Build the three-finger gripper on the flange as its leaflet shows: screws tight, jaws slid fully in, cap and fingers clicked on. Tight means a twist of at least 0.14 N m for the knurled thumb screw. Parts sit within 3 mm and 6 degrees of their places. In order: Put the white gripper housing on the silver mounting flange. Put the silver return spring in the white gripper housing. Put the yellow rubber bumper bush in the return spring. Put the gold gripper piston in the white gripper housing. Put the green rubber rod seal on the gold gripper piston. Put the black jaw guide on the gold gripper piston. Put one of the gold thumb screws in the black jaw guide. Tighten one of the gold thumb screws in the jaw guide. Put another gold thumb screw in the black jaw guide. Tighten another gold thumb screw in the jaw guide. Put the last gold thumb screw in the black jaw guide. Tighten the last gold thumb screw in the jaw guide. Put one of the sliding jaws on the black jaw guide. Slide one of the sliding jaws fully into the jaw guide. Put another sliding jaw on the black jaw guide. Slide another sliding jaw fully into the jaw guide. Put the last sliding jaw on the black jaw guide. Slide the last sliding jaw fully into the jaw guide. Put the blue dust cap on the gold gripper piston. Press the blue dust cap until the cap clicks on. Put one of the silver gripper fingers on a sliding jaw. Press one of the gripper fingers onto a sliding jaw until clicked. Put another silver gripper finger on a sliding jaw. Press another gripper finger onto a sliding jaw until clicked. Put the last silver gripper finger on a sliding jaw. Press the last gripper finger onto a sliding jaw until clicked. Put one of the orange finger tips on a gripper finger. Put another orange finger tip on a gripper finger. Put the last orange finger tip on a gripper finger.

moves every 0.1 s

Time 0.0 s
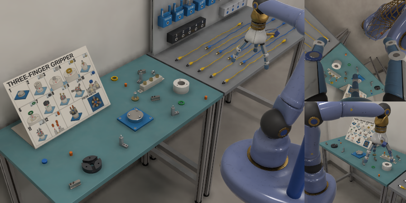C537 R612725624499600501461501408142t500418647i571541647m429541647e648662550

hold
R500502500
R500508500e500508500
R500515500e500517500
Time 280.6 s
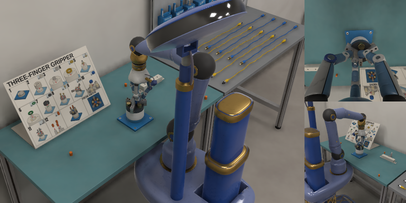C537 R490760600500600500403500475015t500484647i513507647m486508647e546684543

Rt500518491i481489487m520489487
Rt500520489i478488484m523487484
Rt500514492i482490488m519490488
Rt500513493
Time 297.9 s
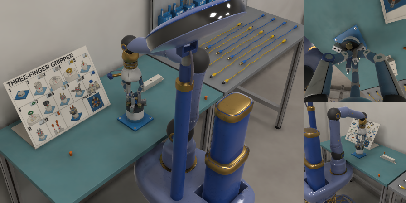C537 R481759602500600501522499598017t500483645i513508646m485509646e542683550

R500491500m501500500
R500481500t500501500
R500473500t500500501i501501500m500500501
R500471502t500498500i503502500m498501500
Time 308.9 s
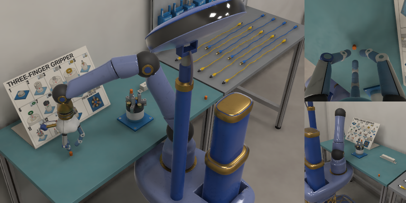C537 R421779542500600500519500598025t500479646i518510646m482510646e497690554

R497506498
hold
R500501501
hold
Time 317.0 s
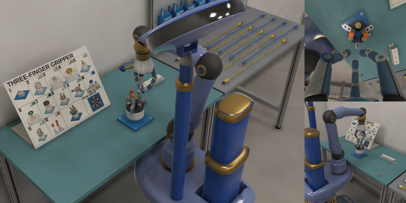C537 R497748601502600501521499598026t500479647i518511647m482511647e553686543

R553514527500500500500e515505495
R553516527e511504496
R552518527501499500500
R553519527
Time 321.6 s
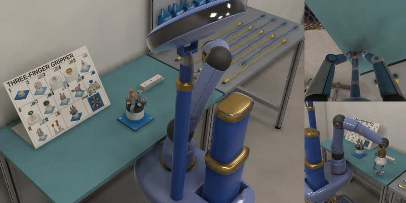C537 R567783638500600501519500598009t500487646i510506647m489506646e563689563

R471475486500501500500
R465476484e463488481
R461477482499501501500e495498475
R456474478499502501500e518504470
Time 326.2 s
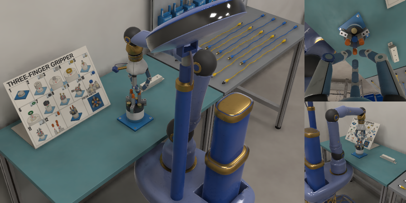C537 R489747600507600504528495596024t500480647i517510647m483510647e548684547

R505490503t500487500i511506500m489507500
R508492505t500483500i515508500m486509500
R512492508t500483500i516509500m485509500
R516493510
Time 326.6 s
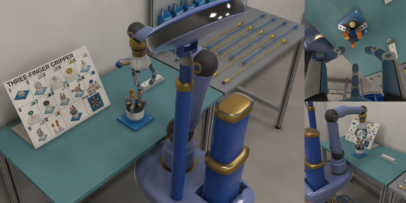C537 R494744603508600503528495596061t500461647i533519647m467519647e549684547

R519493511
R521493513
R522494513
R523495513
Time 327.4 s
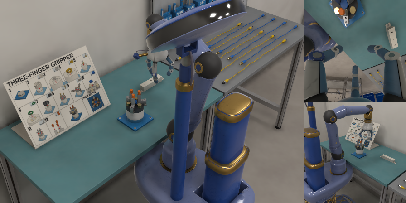C537 R512740614508600503528495596070t500457647i538521647m463521647e552685545

R512501507
R508503505
R505504503
R502503501
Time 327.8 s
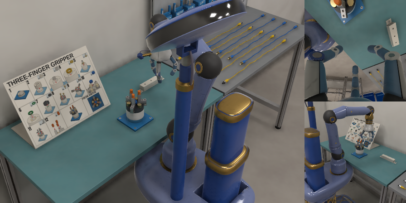C537 R515742616508600503528495596070t500457647i538521647m463521647e552685545

hold
R500501500
hold
hold
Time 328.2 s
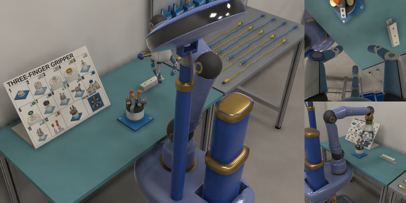C537 R515742616508600503528494596070t500457647i538521647m463521647e552685545

hold
hold
hold
hold
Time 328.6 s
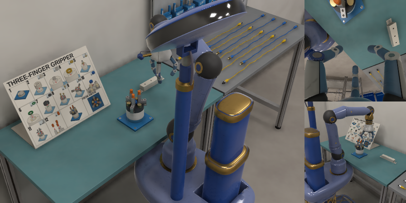C537 R515742616508600504528494596070t500457647i538521647m463521647e552685545

hold
hold
hold
hold
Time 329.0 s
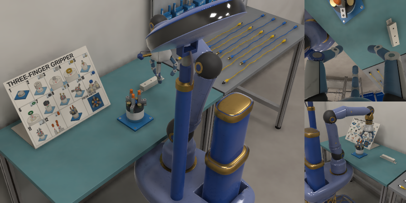C537 R515742616508600504528494596070t500457647i538521647m463521647e552685545

done
